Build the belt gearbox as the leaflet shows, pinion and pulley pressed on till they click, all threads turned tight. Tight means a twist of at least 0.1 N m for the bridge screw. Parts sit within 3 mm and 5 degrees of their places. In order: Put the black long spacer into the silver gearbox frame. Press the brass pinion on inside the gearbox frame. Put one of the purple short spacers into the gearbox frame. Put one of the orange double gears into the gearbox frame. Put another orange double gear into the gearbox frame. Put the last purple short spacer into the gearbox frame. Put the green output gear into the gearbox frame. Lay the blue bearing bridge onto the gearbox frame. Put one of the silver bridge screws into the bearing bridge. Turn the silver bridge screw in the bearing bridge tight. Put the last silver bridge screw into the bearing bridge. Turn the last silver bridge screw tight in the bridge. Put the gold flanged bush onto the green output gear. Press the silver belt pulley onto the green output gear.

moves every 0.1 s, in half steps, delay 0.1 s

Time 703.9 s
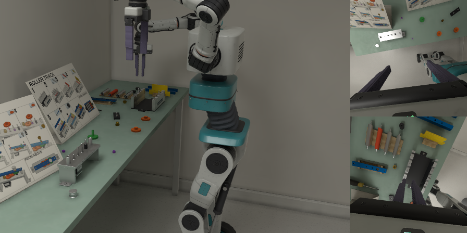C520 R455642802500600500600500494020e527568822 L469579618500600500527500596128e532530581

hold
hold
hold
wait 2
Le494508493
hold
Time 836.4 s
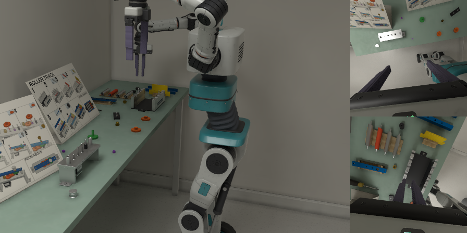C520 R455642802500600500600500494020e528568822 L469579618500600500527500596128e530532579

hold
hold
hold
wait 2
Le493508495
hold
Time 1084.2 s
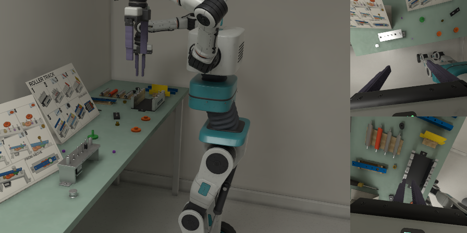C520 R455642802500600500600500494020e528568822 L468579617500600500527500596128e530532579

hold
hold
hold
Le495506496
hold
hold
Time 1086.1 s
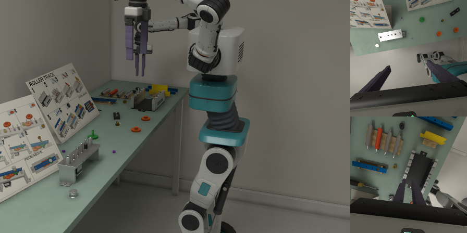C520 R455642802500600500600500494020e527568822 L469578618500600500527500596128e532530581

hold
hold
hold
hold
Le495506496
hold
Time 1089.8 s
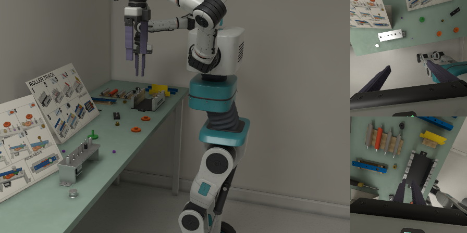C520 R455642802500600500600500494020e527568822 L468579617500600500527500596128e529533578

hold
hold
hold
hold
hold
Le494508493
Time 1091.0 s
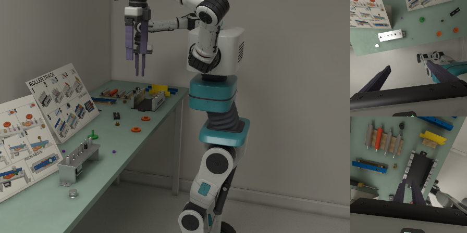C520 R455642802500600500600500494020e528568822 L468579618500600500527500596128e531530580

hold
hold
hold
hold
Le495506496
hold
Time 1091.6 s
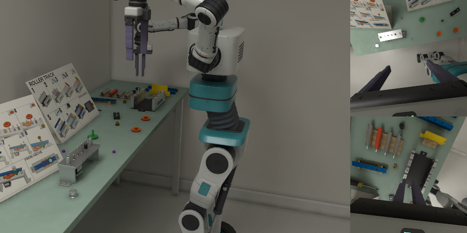C520 R455642802500600500600500494020e527568822 L469579618500600500527500596128e530531580

Le493508495
hold
hold
hold
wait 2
Le495504496
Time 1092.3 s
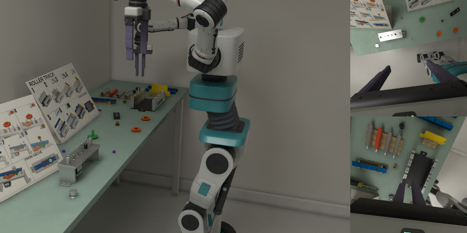C520 R455642802500600500600500494020e528568822 L468579618500600500527500596128e529533579

hold
hold
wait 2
Le495506496
hold
hold
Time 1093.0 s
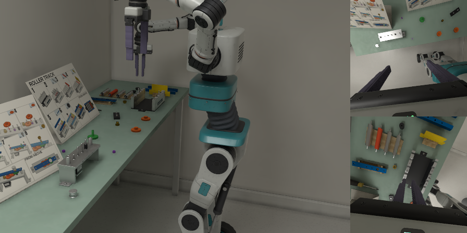C520 R455642802500600500600500494020e527568822 L469579618500600500527500596128e528534578

hold
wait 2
Le516480515
Le527468525
Le522476521
hold
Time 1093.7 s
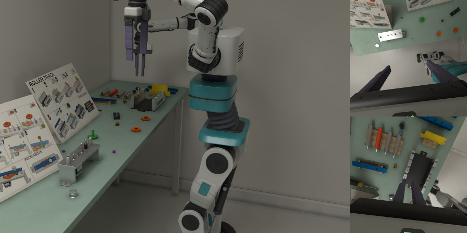C520 R455642802500600500600500494020e527568822 L468579617500600500527500596128e531530580

hold
hold
hold
Le496506494
hold
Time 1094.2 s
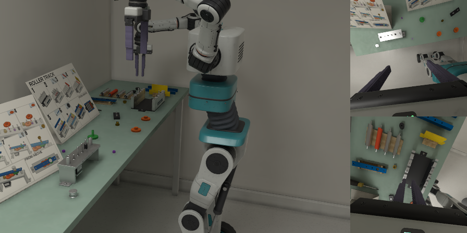C520 R455642802500600500600500494020e527568822 L469579618500600500527500596128e532529582

hold
hold
hold
Le493506495
hold
Le492508493
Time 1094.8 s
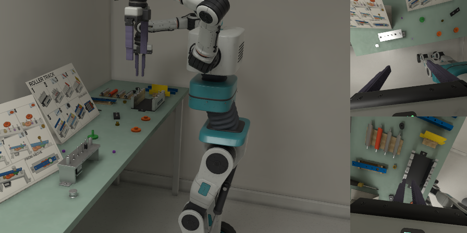C520 R455642802500600500600500494020e527568822 L469579618500600500527500596128e531530580

hold
hold
hold
hold
Le494508493
hold
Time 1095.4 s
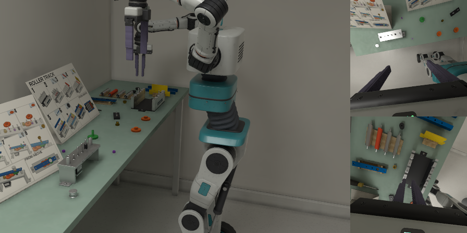C520 R455642802500600500600500494020e527568822 L469579618500600500527500596128e530532579

hold
hold
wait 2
Le495506496
hold
hold
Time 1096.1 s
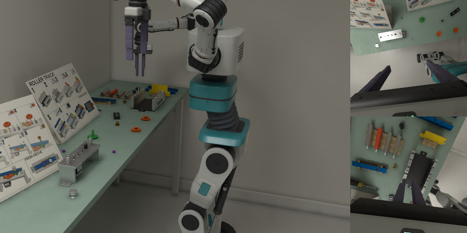C520 R455642802500600500600500494020e527568822 L469579618500600500527500596128e529533578

hold
hold
hold
Le493506495
hold
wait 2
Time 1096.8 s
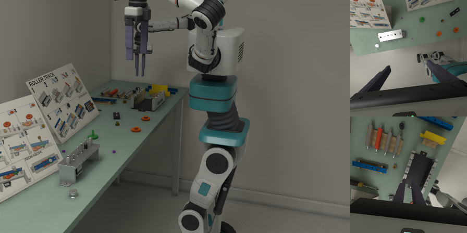C520 R455642802500600500600500494020e528568822 L468578618500600500527500596128e528534577

hold
hold
Le516482515
Le527468525
Le522474521
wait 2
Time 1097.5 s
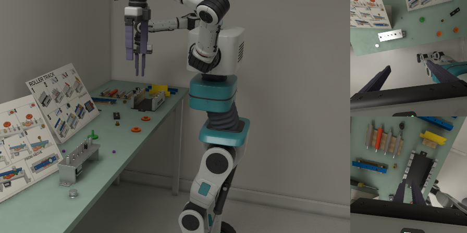C520 R455642802500600500600500494020e527568822 L469578618500600500527500596128e532529581

hold
hold
Le494508493
hold
hold
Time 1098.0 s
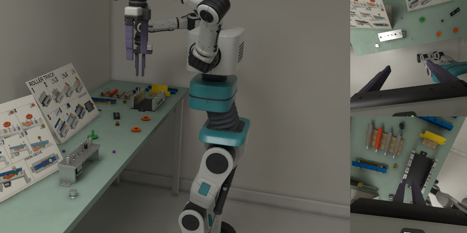C520 R455643802500600500600500494020e527568822 L469578618500600500527500596128e531530581

hold
hold
hold
Le494508493
hold
hold
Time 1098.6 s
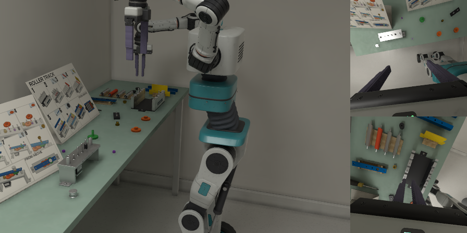C520 R455642802500600500600500494020e527568822 L469579618500600500527500596128e531531580

hold
hold
Le493506495
hold
hold
Le495504496
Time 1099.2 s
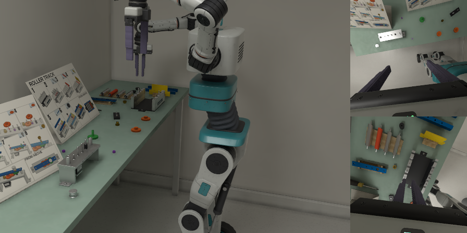C520 R455642802500600500600500494020e528568822 L468579617500600500527500596128e530532579

hold
hold
hold
hold
hold
Le493508495
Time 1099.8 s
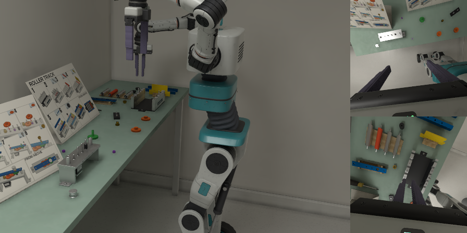C520 R455642802500600500600500494020e527568822 L468579618500600500527500596128e529533578

hold
hold
hold
hold
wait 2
Le493506495
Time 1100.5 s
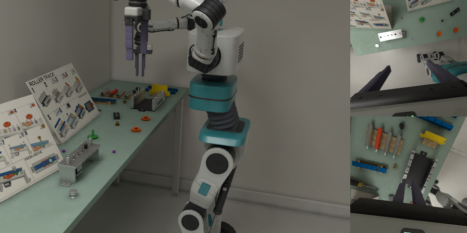C520 R455642802500600500600500494020e528568822 L468579618500600500527500596128e528534578

hold
hold
hold
hold
Le505494504
Le516480515
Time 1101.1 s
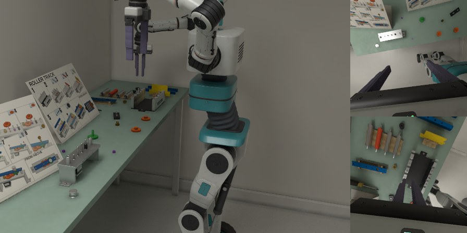C520 R455642802500600500600500494020e528568822 L468579618500600500527500596128e528534577

Le525472525
Le522476521
hold
hold
hold
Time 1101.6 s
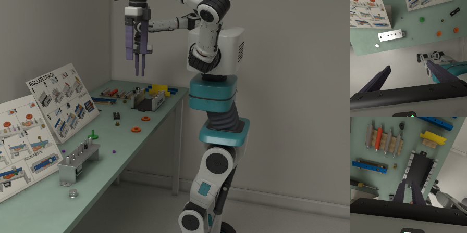C520 R455642802500600500600500494020e527568822 L469578618500600500527500596128e532529581

hold
hold
hold
Le495506496
hold
hold
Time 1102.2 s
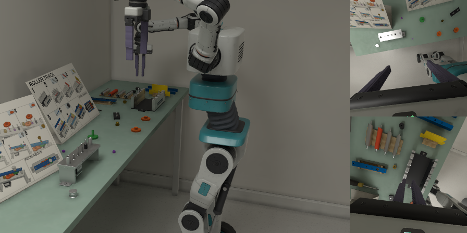C520 R455643802500600500600500494020e527568822 L468579618500600500527500596128e532530581

hold
hold
Le496506494
hold
Le494508493
hold
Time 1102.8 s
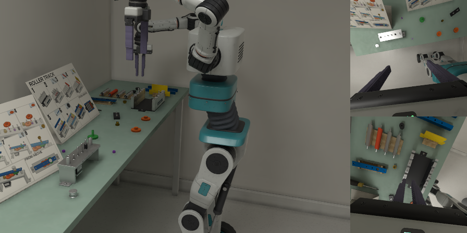C520 R455642802500600500600500494020e528568822 L469579617500600500527500596128e531531580

hold
hold
hold
Le495504496
hold
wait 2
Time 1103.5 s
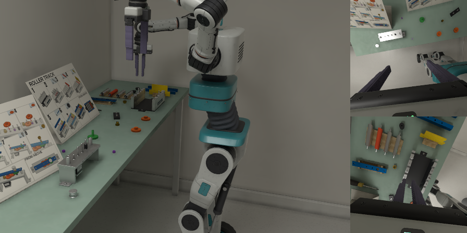C520 R455642802500600500600500494020e528568822 L468579618500600500527500596128e530532579

hold
Le493506495
hold
hold
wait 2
Le493508495
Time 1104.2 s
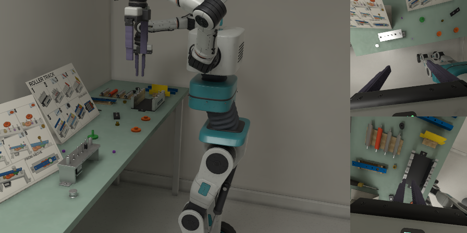C520 R455642802500600500600500494020e527568822 L469579618500600500527500596128e529533578

hold
hold
hold
hold
hold
Le511484511
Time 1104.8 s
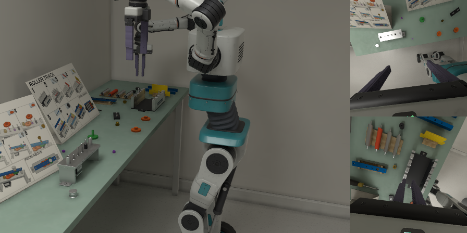C520 R455642802500600500600500494020e528568822 L469579618500600500527500596128e528534578

Le524472522
Le523474524
hold
hold
hold
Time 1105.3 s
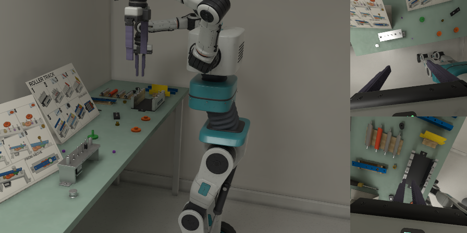C520 R455643802500600500600500494020e528568822 L469579618500600500527500596128e532529582

hold
hold
Le494506493
hold
hold
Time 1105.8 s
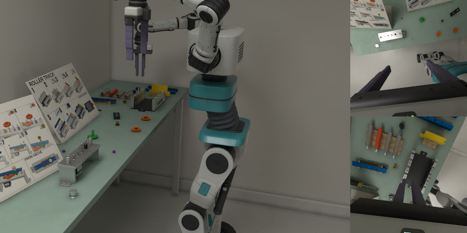C520 R455642802500600500600500494020e528568822 L468579618500600500527500596128e531530581

hold
hold
hold
Le492508493
hold
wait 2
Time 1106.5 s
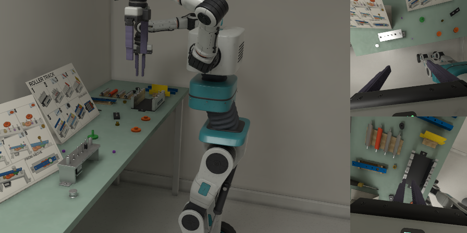C520 R455642802500600500600500494020e527568822 L469579618500600500527500596128e530531580

hold
Le495506496
hold
hold
Le495504496
hold
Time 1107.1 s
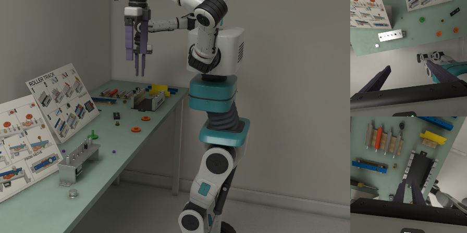C520 R455642802500600500600500494020e527568822 L468579617500600500527500596128e530532579

hold
hold
hold
Le495506496
hold
hold
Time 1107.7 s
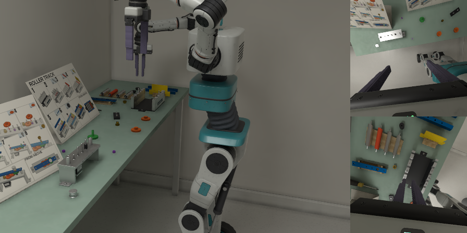C520 R455643802500600500600500494020e527568822 L469579618500600500527500596128e529533578

hold
hold
hold
Le493508495
hold
hold
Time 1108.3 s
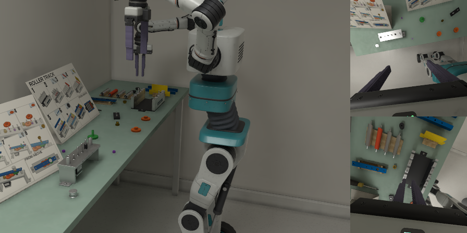C520 R455643802500600500600500494020e528568822 L469579618500600500527500596128e528534578

hold
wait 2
Le513484511
Le526470523
Le523472524
hold
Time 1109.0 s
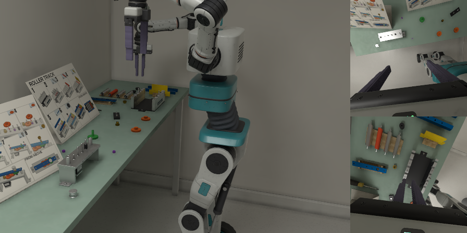C520 R455642802500600500600500494020e527568822 L468579617500600500527500596128e530531580

hold
hold
hold
hold
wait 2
Le494508493
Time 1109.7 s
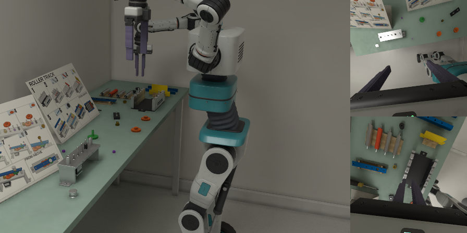C520 R455642802500600500600500494020e527568822 L468579618500600500527500596128e532529581

hold
hold
hold
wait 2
Le494506493
hold
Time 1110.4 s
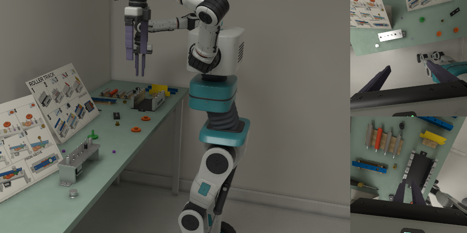C520 R455642802500600500600500494020e528568822 L468579618500600500527500596128e531530580

hold
hold
hold
Le495506496
hold
hold
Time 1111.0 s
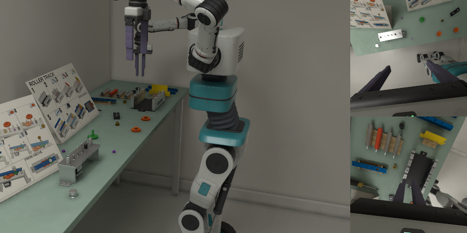C520 R455643802500600500600500494020e527568822 L469579618500600500527500596128e530532579

Le495504496
hold
hold
hold
hold
Le495506496
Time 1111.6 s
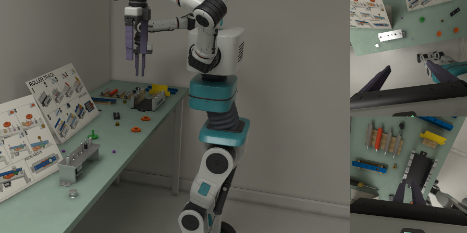C520 R455642802500600500600500494020e527568822 L468579618500600500527500596128e529533579

hold
hold
hold
hold
hold
Le493506495
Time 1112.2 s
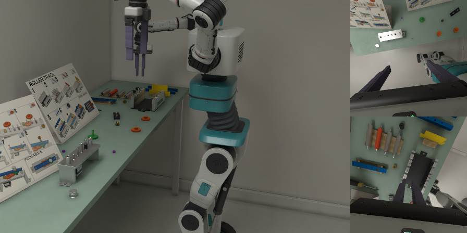C520 R455642802500600500600500494020e528568822 L469579618500600500527500596128e529533578

hold
hold
hold
hold
Le505494504
Le517480517
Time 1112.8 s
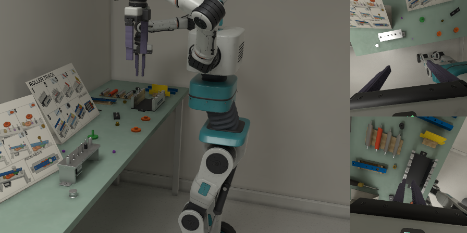C520 R455642802500600500600500494020e527568822 L468579618500600500527500596128e528534577

Le525472525
Le520478521
hold
hold
hold
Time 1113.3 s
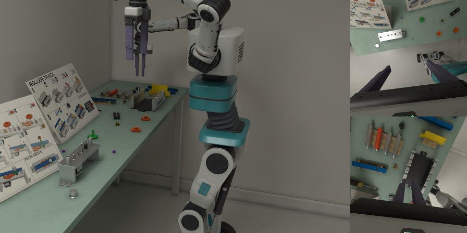C520 R455642802500600500600500494020e528568822 L469579618500600500527500596128e532529582

hold
Le494506493
hold
hold
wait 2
Le495504496
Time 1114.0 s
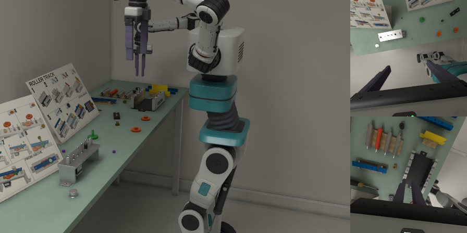C520 R455642802500600500600500494020e527568822 L468579618500600500527500596128e531530581

hold
Le494508493
hold
hold
hold
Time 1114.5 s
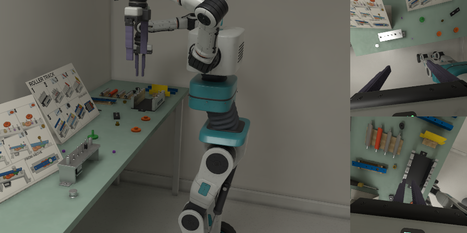C520 R455642802500600500600500494020e527568822 L469579618500600500527500596128e530532579

hold
hold
Le492508493
hold
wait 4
Le495506496
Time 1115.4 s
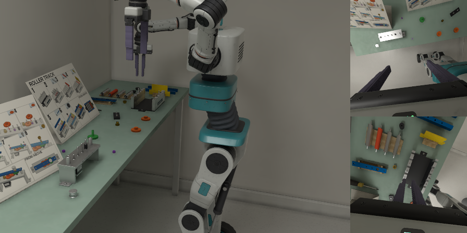C520 R455642802500600500600500494020e527568822 L468579618500600500527500596128e529532579

hold
hold
hold
hold
Le495506496
hold
